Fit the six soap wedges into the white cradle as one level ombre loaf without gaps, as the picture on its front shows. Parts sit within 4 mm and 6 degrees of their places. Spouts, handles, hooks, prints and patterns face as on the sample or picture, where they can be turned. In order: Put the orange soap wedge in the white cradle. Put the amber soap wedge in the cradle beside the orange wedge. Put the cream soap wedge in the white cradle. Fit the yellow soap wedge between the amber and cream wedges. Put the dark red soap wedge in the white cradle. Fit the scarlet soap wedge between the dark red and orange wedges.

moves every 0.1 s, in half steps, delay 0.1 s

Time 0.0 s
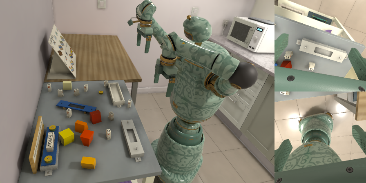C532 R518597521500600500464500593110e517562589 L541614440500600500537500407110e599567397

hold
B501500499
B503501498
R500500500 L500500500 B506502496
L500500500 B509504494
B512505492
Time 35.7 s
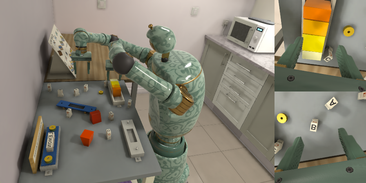C532 R433642511504599485404500474064e469609575 L479647506498599514401500489064e494584427

R526506450500494500500 L481502375494568501500e494536396
R528506440500492500500 L479504372492572501500
R533506433500490500500 L479504370492574501500
R535504429500490500500 L478504368492574503500
R535506427500490500500 L479504370492574503500
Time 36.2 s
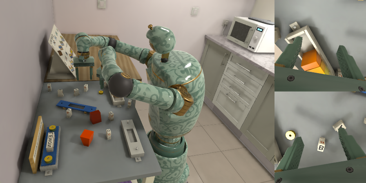C532 R440644495505599485406500467064e466610565 L474648472504600509414499551064e496595400

R535506427500490498500 L478504368494574503500
R537506427500488498500 L476504368495574505500
R537506427500488500500 L477504370495572505500
R537506427498488500500 L477504372495572505500
R535508427498490500500 L477504372497572506500
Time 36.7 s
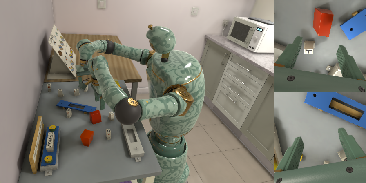C532 R449646477507599486409500458064e465611553 L469649442504600503458499591064e503605382

R535508429500490500500 L477506372497572506500
R535508429500488500500 L477510376497570506500
R535508427500488500500 L482518391497554504500
R535512429498490500500 L484526413498538502500
R532516437498492500500 L491530445498522502500
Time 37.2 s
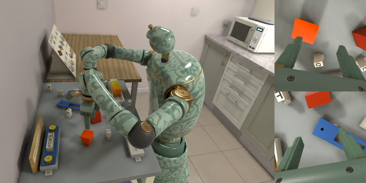C532 R458649456508599487414501448064e466611532 L463653409500600501516499599064e517619366

R527520448498492500500 L494530471
R521520459500494502500 L499520490
R516520470500496502500 L500506498500500500500
R511520478
R509518489
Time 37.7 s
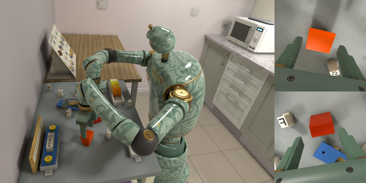C532 R463654446508599487417500444064e469614522 L462657405500600501520499598064e519622365

R505512495
hold
hold
hold
R498510498
R497524496
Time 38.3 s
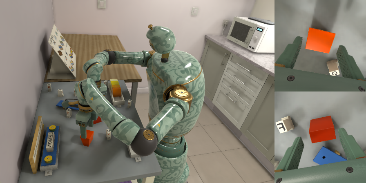C532 R464657445508599487417500444064e469616521 L462657405500600501520499598064e519622365

R501538494500502500500e499534496
R503542494
R503530496500502500500
R502516498500502500481
R500506500
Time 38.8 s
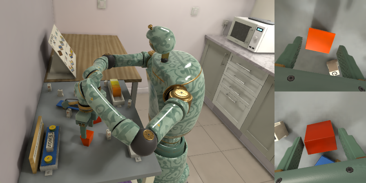C532 R464665443508599487416500445061e469622521 L462657405500600501520499598064e519622365

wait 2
R500500500
R500486500
R500468500
R502440502
R504424503500498500500
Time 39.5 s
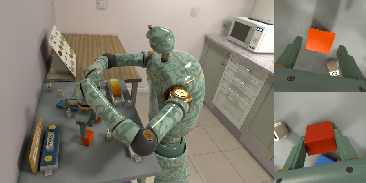C532 R464662443508599487416500446049e469620520 L462657405500600501520499598064e519623365

R505430505500492500500
R507450509500486500500
R512464517500468500500
R517470524500448500500
R523478535500430500500
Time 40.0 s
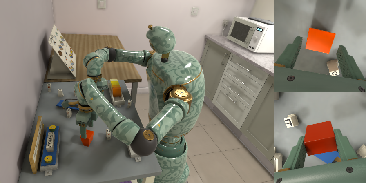C532 R465647446510599489427500432049e470608522 L462657405500600501520499598064e519622365

R528484543500418500500
R529490549500412500500
R531494548502408500500
R531498548502408500500
R531500548500408500500 L502500500
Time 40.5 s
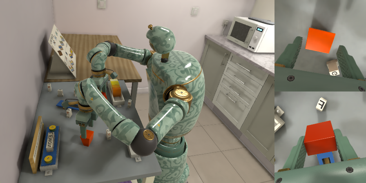C532 R472644456515599498487500401049e469603528 L462657405500600501520499598064e519622365

R529502549500410500500
R529502551502408500500e499486524
R529502549502410500500e501484522
R526500547500408500500
R526500547500408500500
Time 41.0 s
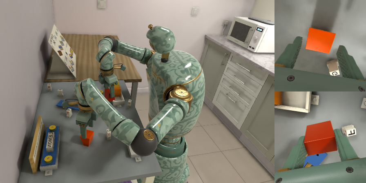C532 R479645469512599510564500423049e469598535 L462657405500600501520499598064e519622365

R526502547502410498500
R526502547502410498500
R526500543500414500500
R523500539500426500500
R523500535502442500500
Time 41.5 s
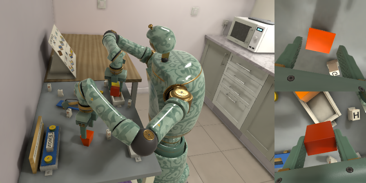C532 R487646482499599515600500503049e470591544 L462657405500600501520499598064e519622365

R518500530502464500500
R515500524500480500500
R510500515
hold
hold
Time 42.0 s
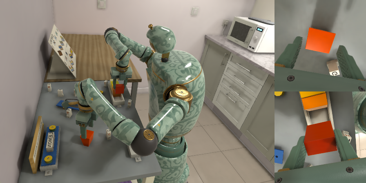C532 R490646488495599515596500527049e471590548 L462657405500600501520499598064e519622365

hold
hold
R502512500 L502510502
R502528498 L502524500500502500500
R500548498 L502538500
R500558498500502500500 L502542500500502500500
